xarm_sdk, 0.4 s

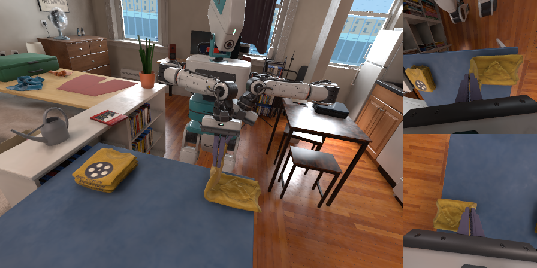R 555 103 991, 19 5 -98, 0 -100 -5, 5. L 405 110 991, 21 -30 -93, 0 95 -31, 4. Base. Camera 1126 136 1442, -85 -15 -51, -23 97 9
right.set_servo_cartesian([555.4, 102.7, 991.3, -177.0, -10.9, -0.8])
right.set_gripper_position(32)
left.set_servo_cartesian([405.3, 110.2, 990.7, -161.6, 11.3, -176.4])
left.set_gripper_position(30)
base.move(0.0, 0.0, 0.0)

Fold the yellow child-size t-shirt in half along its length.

right.set_servo_cartesian([558.0, 85.7, 991.0, -176.9, -10.9, -2.6])
right.set_gripper_position(23)
left.set_servo_cartesian([408.0, 97.7, 990.8, -161.8, 11.3, -178.3])
left.set_gripper_position(25)
base.move(0.0, 0.0, 2.1)
